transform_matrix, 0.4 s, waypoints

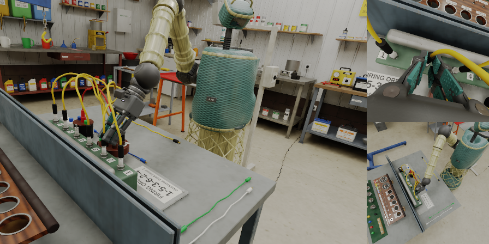R 959 -92 152, 59 -18 -79, -31 -95 -1, 13. Base. Camera 1486 367 467, -87 -36 -34, -41 91 11
matrix: 0.750 -0.307 0.586 0.959 -0.248 -0.952 -0.180 -0.092 0.613 -0.010 -0.790 0.152; gripper: 0.013
base: 0.000 0.000 0.000

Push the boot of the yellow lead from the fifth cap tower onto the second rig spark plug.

matrix: 0.777 -0.307 0.550 0.959 -0.253 -0.952 -0.174 -0.092 0.577 -0.004 -0.817 0.131; gripper: 0.000
